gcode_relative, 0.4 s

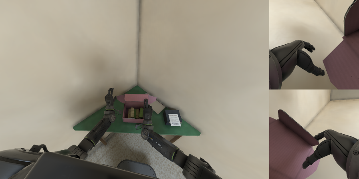R 522 7 182, 96 15 -24, 23 3 97, 81, tips 13 -10 103, 20 84 106, 5 89 105, -8 34 55, -17 33 50. L 573 278 200, 97 9 -23, -20 -24 -95, 72, tips 13 3 104, 20 -81 105, 6 -82 105, -8 -34 55, -18 -33 50. Base. Camera 131 16 771, 67 13 -73, 19 -98 0

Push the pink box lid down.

T1 G91 G1 X-0.3 Y-0.9 Z-14.3
T1 M100 (index) 0.5 3.2 -1.2
T1 M100 (middle) -0.1 0.8 -0.7
T2 G91 G1 X-0.6 Y0.1 Z0.3 A0.0 B0.0 C0.0 S72.2
